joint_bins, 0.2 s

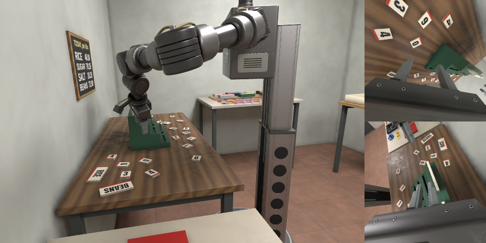R joints 88 20 -94 70 -57 34 -125, 588 -35 270, -20 65 -73, 98 13 -14, 15. L joints 69 55 -79 108 -61 0 -6, 492 255 180, 11 -48 -87, 55 -70 45, 62. Torso joints 844. Base. Camera 240 1108 419, 10 -96 -25, -100 -9 -4

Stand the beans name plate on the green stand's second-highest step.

115 143 151 147 119 129 182 69 126 131 118 135 121 79 119 143 128 128 128 128
